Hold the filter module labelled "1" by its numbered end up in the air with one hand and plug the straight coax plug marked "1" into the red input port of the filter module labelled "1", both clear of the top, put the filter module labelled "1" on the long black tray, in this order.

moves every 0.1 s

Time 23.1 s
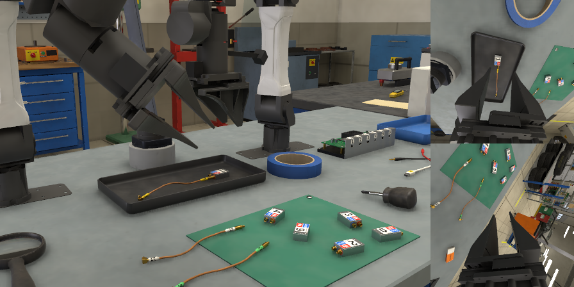C515 R496534383576565495565425515029 L507547466500600500562500421045

hold
L503493502
hold
hold
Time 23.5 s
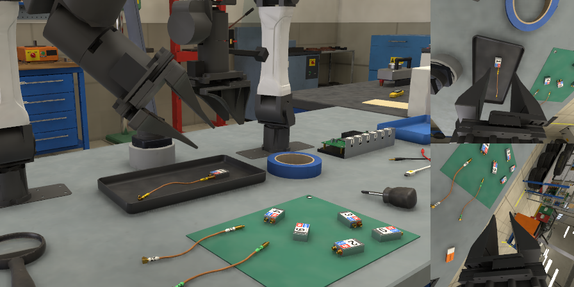C515 R496534383576565495565425515029 L507547467501600502561501421045

L501494499498500502500
hold
hold
hold
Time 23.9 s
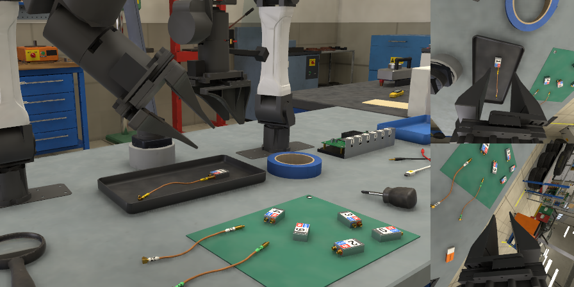C515 R496534383576565495565425515029 L507547467501600501562501421045

hold
hold
hold
hold
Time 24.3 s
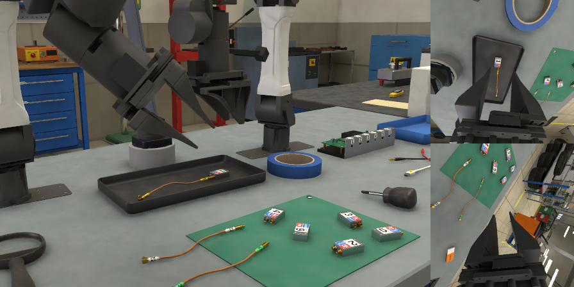C515 R496534383576565495565425515029 L507547467501600501562501421045

done
